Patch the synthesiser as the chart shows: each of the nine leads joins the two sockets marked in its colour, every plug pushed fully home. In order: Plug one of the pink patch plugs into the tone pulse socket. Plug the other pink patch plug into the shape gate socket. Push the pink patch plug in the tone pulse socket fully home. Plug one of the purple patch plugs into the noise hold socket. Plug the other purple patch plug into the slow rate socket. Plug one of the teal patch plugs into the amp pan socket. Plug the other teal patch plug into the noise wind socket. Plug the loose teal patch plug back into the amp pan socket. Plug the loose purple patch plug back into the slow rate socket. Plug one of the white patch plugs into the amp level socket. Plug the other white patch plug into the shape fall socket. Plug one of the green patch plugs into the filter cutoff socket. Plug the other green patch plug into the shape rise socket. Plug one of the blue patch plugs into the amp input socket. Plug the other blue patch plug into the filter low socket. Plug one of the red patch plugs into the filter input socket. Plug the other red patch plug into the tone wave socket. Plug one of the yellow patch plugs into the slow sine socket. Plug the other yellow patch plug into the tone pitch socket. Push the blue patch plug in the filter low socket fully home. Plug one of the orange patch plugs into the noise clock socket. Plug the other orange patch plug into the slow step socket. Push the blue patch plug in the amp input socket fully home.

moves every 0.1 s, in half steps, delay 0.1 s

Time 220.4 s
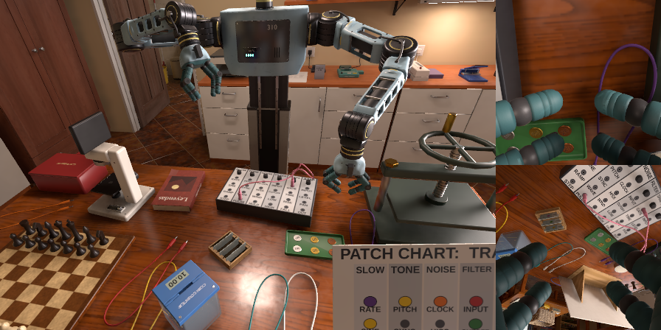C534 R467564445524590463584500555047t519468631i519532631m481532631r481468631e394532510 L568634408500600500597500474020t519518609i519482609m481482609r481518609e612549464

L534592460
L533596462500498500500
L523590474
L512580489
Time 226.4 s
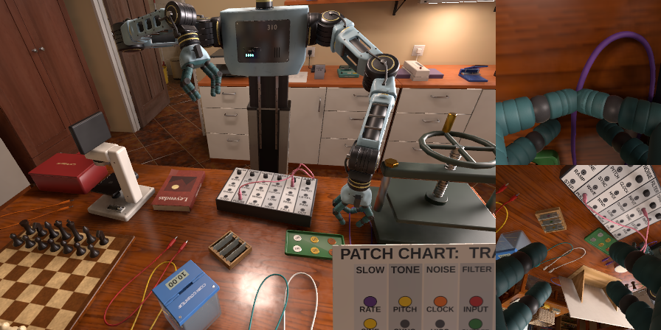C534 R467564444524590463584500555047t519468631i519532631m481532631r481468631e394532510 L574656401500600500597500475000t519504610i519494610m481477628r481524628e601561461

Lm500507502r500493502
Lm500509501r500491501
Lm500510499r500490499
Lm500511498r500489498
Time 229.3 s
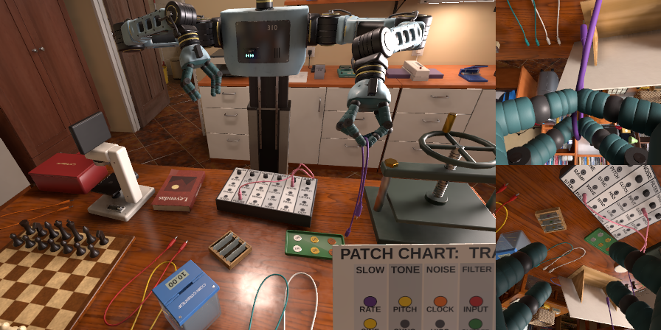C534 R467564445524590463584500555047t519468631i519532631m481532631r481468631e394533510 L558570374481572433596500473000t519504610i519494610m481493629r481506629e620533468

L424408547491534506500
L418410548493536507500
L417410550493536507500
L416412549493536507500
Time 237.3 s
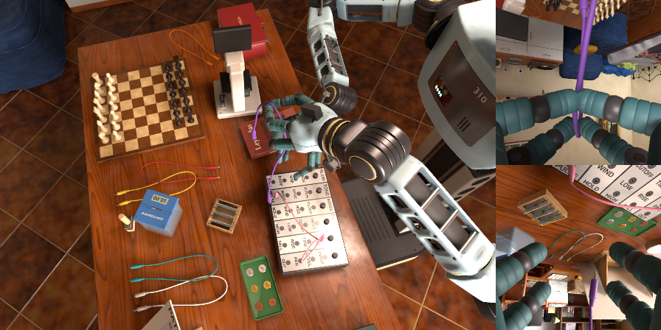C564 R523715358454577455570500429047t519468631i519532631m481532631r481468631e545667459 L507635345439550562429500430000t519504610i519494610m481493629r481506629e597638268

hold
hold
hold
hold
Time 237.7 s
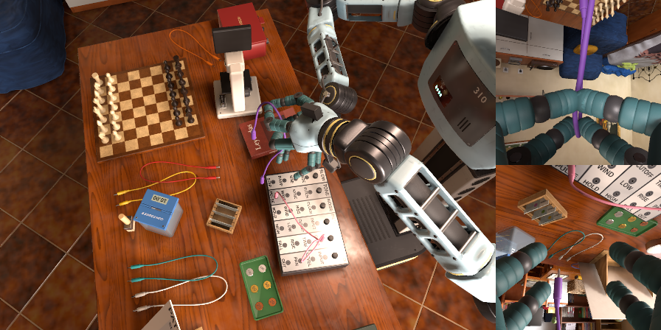C564 R523715358454577455570500429047t519468631i519532631m481532631r481468631e545667459 L507635345439550562429500430000t519504610i519494610m481493629r481506629e597638268

hold
hold
hold
hold
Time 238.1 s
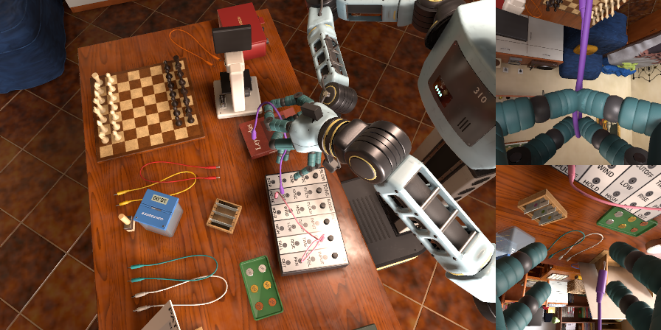C564 R523715358454577455570500429047t519468631i519532631m481532631r481468631e545667459 L507635345439550562429500430000t519504610i519494610m481493629r481506629e597638268

hold
hold
hold
hold
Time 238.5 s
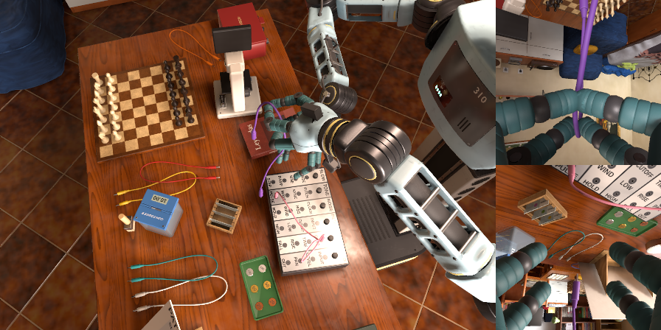C564 R523715358454577455570500429047t519468631i519532631m481532631r481468631e545667459 L507635345439550562429500430000t519504610i519494610m481493629r481506629e597638268

hold
hold
hold
hold
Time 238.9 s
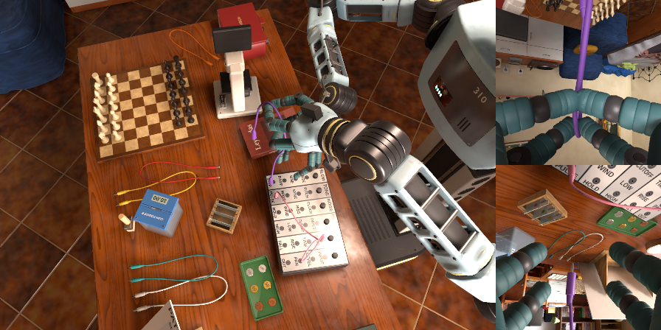C564 R523715358454577455570500429047t519468631i519532631m481532631r481468631e545667459 L507635345439550562429500430000t519504610i519494610m481493629r481506629e597638268

hold
hold
hold
hold
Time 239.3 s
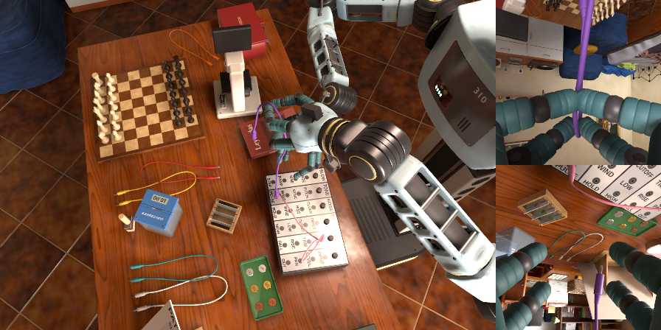C564 R523715358454577455570500429047t519468631i519532631m481532631r481468631e545667459 L507635345439550562429500430000t519504610i519494610m481493629r481506629e597638268

hold
hold
hold
hold
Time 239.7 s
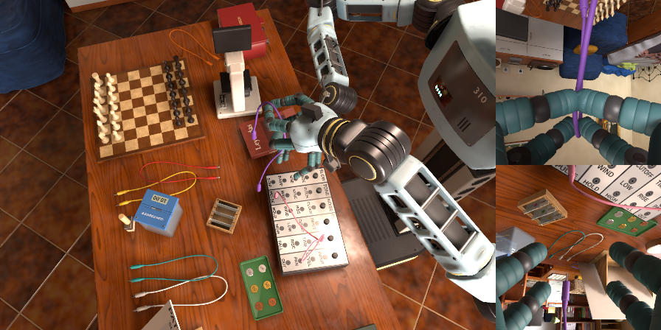C564 R523715358454577455570500429047t519468631i519532631m481532631r481468631e545667459 L507635345439550562429500430000t519504610i519494610m481493629r481506629e597638268

hold
hold
hold
hold
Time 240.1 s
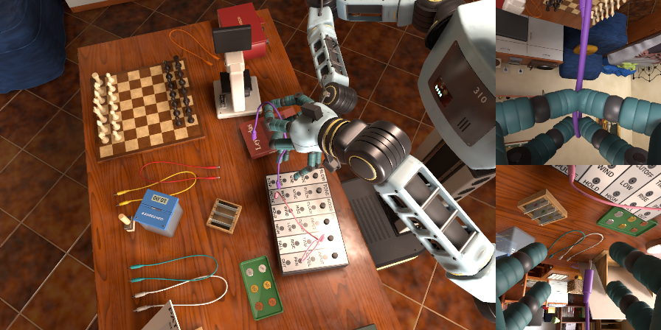C564 R523715358454577455570500429047t519468631i519532631m481532631r481468631e545667459 L507635345439550562429500430000t519504610i519494610m481493629r481506629e597638268

hold
hold
hold
hold
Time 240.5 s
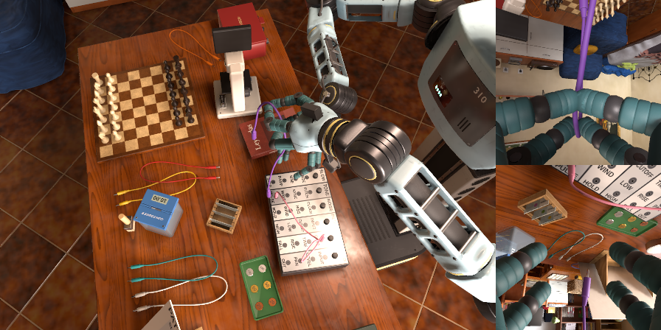C564 R523715358454577455570500429047t519468631i519532631m481532631r481468631e545667459 L507635345439550562429500430000t519504610i519494610m481493629r481506629e597638268

hold
hold
hold
hold
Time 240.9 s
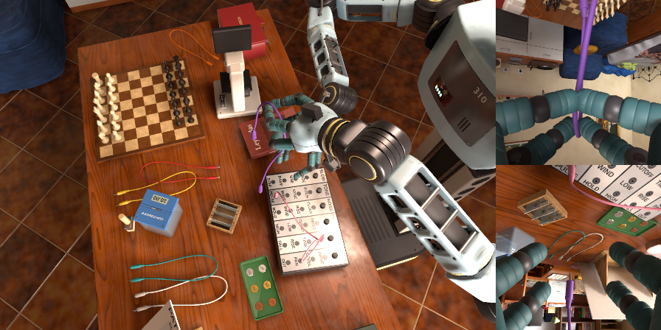C564 R523715358454577455570500429047t519468631i519532631m481532631r481468631e545667459 L507635345439550562429500430000t519504610i519494610m481493629r481506629e597638268

hold
hold
hold
hold
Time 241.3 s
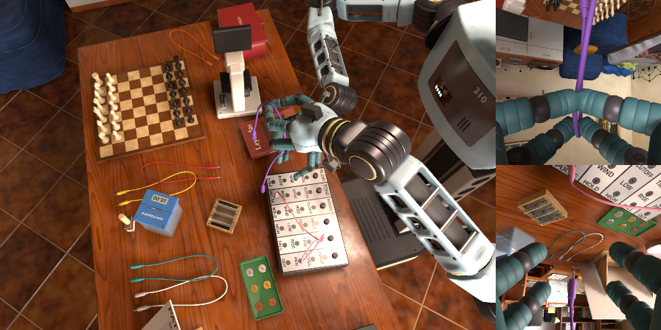C564 R523715358454577455570500429047t519468631i519532631m481532631r481468631e545667459 L507635345439550562429500430000t519504610i519494610m481493629r481506629e597638268

hold
hold
hold
hold
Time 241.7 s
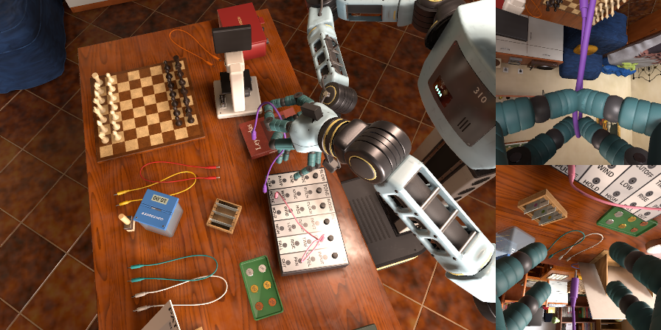C564 R523715358454577455570500429047t519468631i519532631m481532631r481468631e545667459 L507635345439550562429500430000t519504610i519494610m481493629r481506629e597638268

hold
hold
hold
hold
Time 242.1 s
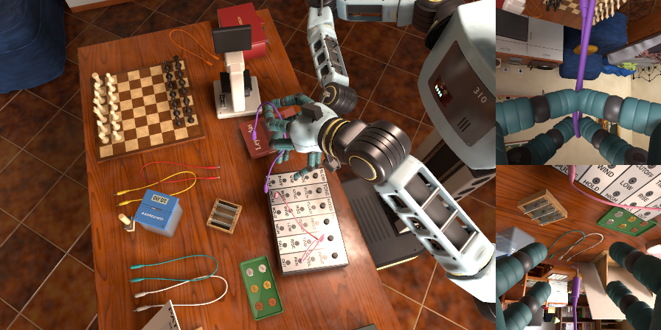C564 R523715358454577455570500429047t519468631i519532631m481532631r481468631e545667459 L507635345439550562429500430000t519504610i519494610m481493629r481506629e597638268

hold
hold
hold
hold
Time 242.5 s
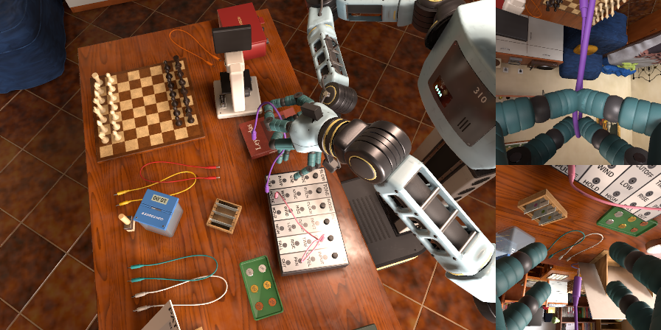C564 R523715358454577455570500429047t519468631i519532631m481532631r481468631e545667459 L507635345439550562429500430000t519504610i519494610m481493629r481506629e597638268

hold
hold
hold
R499498498t500501500i500499500m500499500r500501500
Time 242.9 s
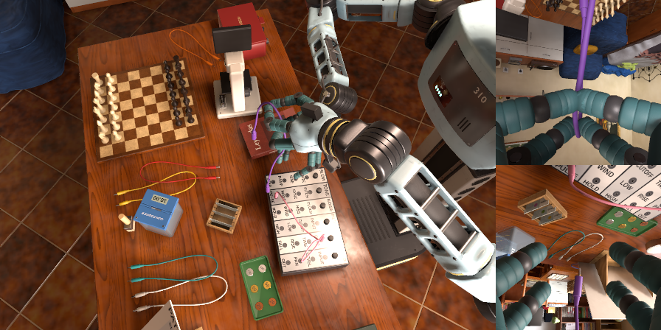C564 R523715358454577455570500429047t519468631i519532631m481532631r481468631e545667459 L507635345439550562429500430000t519504610i519494610m481493629r481506629e597638268

R483492487495500496500t500510500i500495500m500490500r500505500
R466486472491500494500t500507500
R453482461488502491500t500505500i500495500m500495500r500505500
R449482456488502491500t500503500i500495500m500496500r500505500
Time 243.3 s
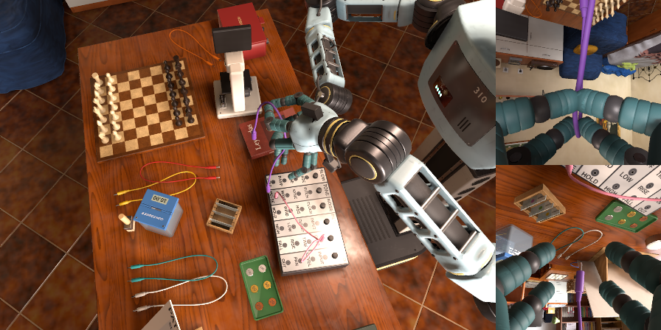C564 R519714355456576453570496429037t519475631i519528631m481524631r481472631e544667458 L507635345439550562429500430000t519504610i519494610m481493629r481506629e597638268

R449486456491500494500i500495500m500498500r500505500
R452490457495500496500t500503499i500496499m500496499r500504499
R456494459t500511497i500484496m500483495r500516496
R460496461t500503499i500495499m500495499r500505499e487492456
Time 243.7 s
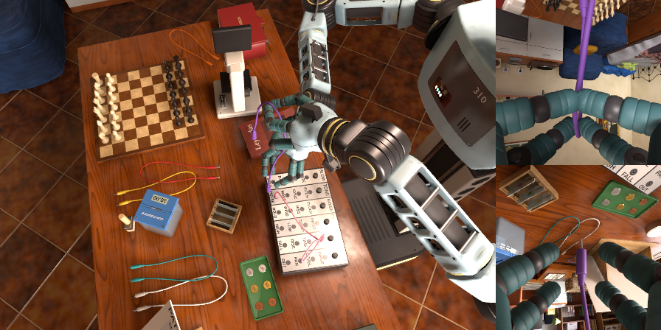C564 R510712347459576450570490429028t519478630i519523631m481521631r481477630e542666452 L507635345439550562429500430000t519504610i519494610m481493629r481506629e597638268

R467496466498500501500t500497501i500502501m500504501r500498501
R474498474t500494502
R486498485
hold
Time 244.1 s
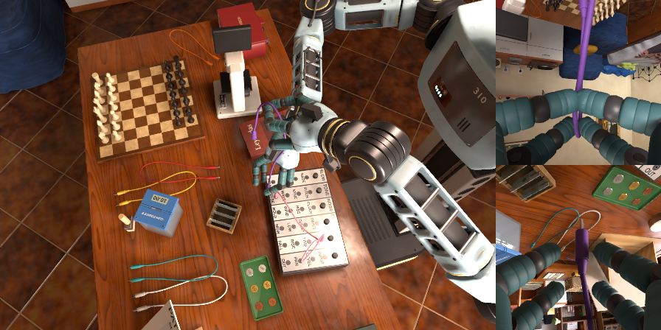C564 R504712342459576449570490429026t519478631i519521631m481520631r481479631e540665446 L507635345439550562429500430000t519504610i519494610m481493629r481506629e597638268

R500498500
hold
hold
R506500501
R509500499
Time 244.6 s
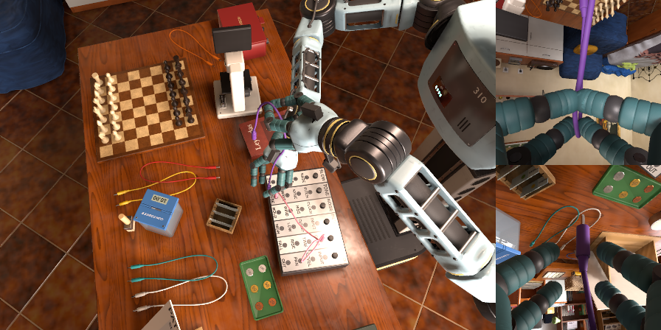C564 R504712341459576449570490429028t519478631i519522631m481522631r481478631e540665445 L507635345439550562429500430000t519504610i519494610m481493629r481506629e597638268

hold
hold
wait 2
R504498502t500505500i500495500m500496500r500505500
hold
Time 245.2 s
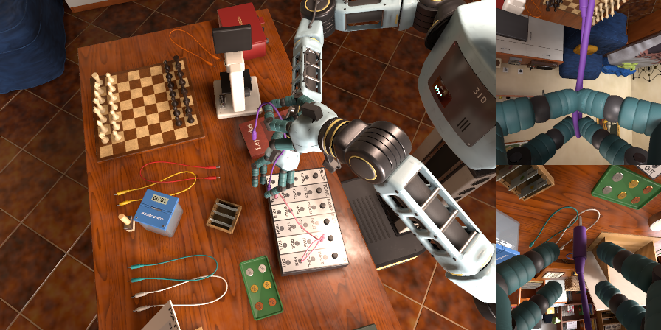C564 R505712341459576449570490429028t519478631i519522631m481522631r481478631e540666445 L507635345439550562429500430000t519504610i519494610m481493629r481506629e597638268

R505500504t500505500i500495500m500496500
R504500502t500505500i500495500m500496500r500505500
Rt500505500i500495500m500496500r500504500
R503498501t500505500i500495500m500496500r500504500
